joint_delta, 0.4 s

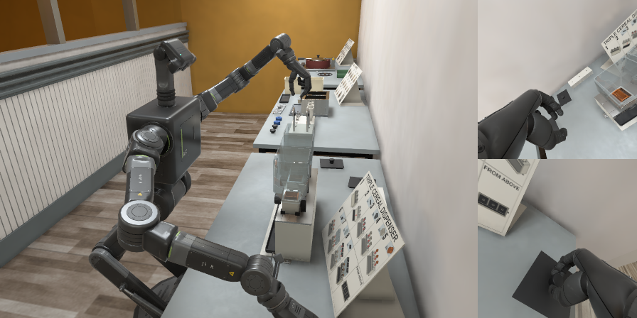R joints 62 67 -73 69 74 -38 15, 555 -531 67, 0 0 -100, 99 -15 0, 15, tips 15 32 124, 24 62 125, 6 63 125, -10 41 57, -22 41 52. L joints 121 71 -79 95 91 -98 23, 441 402 453, -12 -1 -99, -99 3 12, 23, tips 15 -27 124, 24 -66 125, 6 -66 125, -10 -40 66, -22 -39 60. Torso joints 262. Base. Camera 592 -1166 831, -24 88 -40, 97 25 -4

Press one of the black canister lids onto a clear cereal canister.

R595551511658452359599485t501512496i499493498m500493497r499502499l500500500 L501500500500500500500500t500500500i500500500m500500500l500500500 B500500500
